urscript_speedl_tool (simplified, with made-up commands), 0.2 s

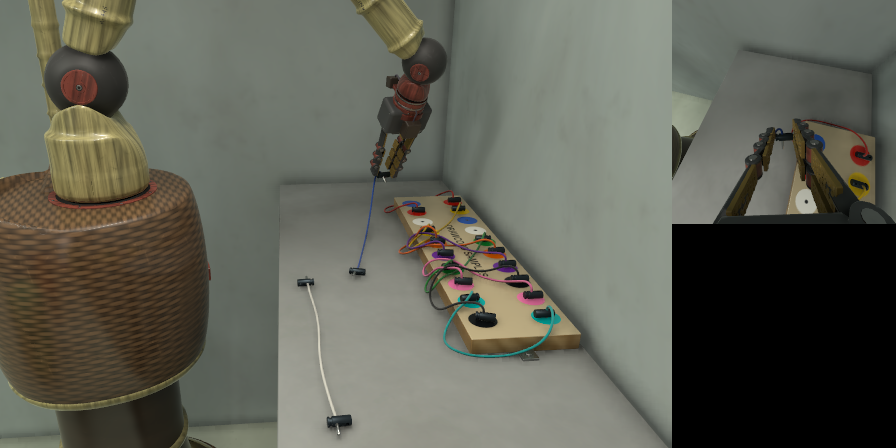R 106 353 1215, -20 85 49, 93 0 37, 28. Base. Camera 475, 0 37 93, 100 0 0

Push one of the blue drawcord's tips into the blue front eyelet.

speedl(in_tool([-0.009, 0.170, 0.084, -0.80, 0.86, 0.95]), a=5)
rq_move(205)
set_base([0.000, 0.000, 0.00])
